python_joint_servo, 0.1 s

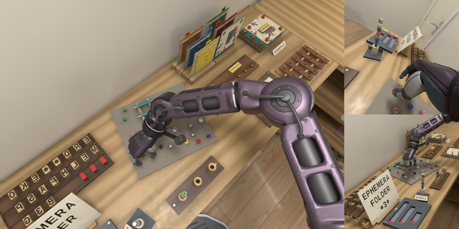R joints 101 15 -122 84 -32 45 122, 442 65 83, -21 -4 -98, -15 99 -1, 17, tips 13 19 105, 13 60 105, 6 37 62, -9 34 55, -18 33 50. Torso joints 619. Camera 269 70 737, 39 -18 -90, -37 -93 3
arm.servo_j([1.755, 0.256, -2.136, 1.465, -0.554, 0.786, 2.123])
arm.gripper.move(0.017)
arm.move_thumb(0.013, 0.019, 0.105)
arm.move_index(0.013, 0.060, 0.105)
arm.move_middle(0.006, 0.037, 0.062)
arm.move_ring(-0.009, 0.034, 0.055)
arm.move_little(-0.018, 0.033, 0.050)
torso.move(0.619)

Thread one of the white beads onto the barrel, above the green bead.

arm.servo_j([1.704, 0.221, -2.184, 1.380, -0.542, 0.639, 2.233])
arm.move_index(0.012, 0.061, 0.106)
